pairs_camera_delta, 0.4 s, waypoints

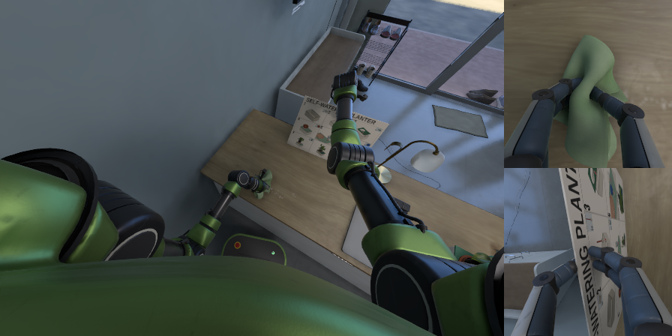R 462 -282 858, 29 46 84, -52 81 -27, 2, tips 0 -8 145, 12 9 147, -12 14 147. L 58 77 933, 26 -3 97, 81 54 -20, 9, tips 0 9 144, 12 -14 149, -12 -20 144. Base. Head 11 62. Camera 886, 0 -47 -88

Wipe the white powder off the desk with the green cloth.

R: position x=-1 y=+1 z=+3 rotation rx=+0.8 ry=+0.5 rz=-0.1 grip=-2 thumb thumb_x=+0 thumb_y=+23 thumb_z=-14 index index_x=+0 index_y=-9 index_z=-3 middle middle_x=+0 middle_y=-17 middle_z=-7 | L: position x=+97 y=+53 z=-28 rotation rx=-0.1 ry=+0.5 rz=+0.1 grip=-9 thumb thumb_x=+0 thumb_y=-20 thumb_z=-11 index index_x=+0 index_y=+26 index_z=-12 middle middle_x=+0 middle_y=+6 middle_z=-1 | base forward=+0 left=+0 turn_left=+0.0
